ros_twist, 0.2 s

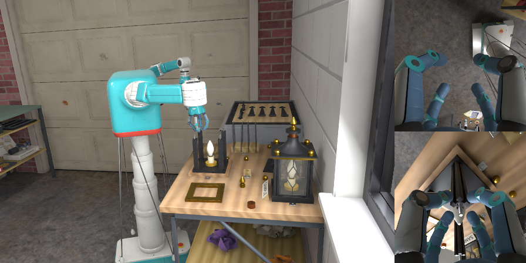R 307 -242 189, 9 -8 -99, 92 -37 12, 30, tips 0 -22 123, 21 0 123, 0 22 123, -22 0 123. L 325 332 256, 0 1 -100, 64 -76 -1, 50, tips 0 31 124, 32 0 123, 0 -32 123, -32 0 123. Base. Camera 60 -1722 645, 15 94 -30, 98 -17 -6

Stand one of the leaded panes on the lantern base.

right_twist: {linear: {x: 0.022, y: 0.013, z: 0.106}, angular: {x: -0.03, y: 0.04, z: 0.25}}
right_gripper: {position: 0.030}
right_thumb: {thumb_x: 0.000, thumb_y: 0.000, thumb_z: 0.000}
right_index: {index_x: 0.000, index_y: 0.000, index_z: 0.000}
right_middle: {middle_x: 0.000, middle_y: 0.000, middle_z: 0.000}
right_ring: {ring_x: 0.000, ring_y: 0.000, ring_z: 0.000}
left_twist: {linear: {x: 0.000, y: 0.000, z: 0.000}, angular: {x: 0.00, y: 0.00, z: 0.00}}
left_gripper: {position: 0.050}
left_thumb: {thumb_x: 0.000, thumb_y: 0.000, thumb_z: 0.000}
left_index: {index_x: 0.000, index_y: 0.000, index_z: 0.000}
left_middle: {middle_x: 0.000, middle_y: 0.000, middle_z: 0.000}
left_ring: {ring_x: 0.000, ring_y: 0.000, ring_z: 0.000}
cmd_vel: {linear: {x: 0.000, y: 0.000}, angular: {z: 0.00}}
